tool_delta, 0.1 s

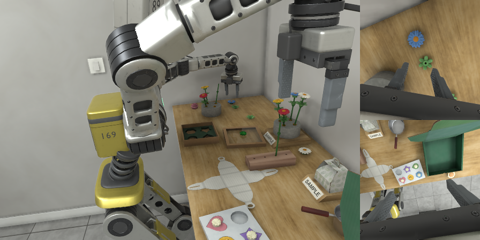R 187 175 397, 0 100 0, 15 0 -99, 110. L 254 528 1414, 5 99 12, 88 2 -48, 49. Base. Camera 1418, -4 43 90, 100 9 0

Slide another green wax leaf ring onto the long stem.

R500500500 L495517528501504487500 B500500500
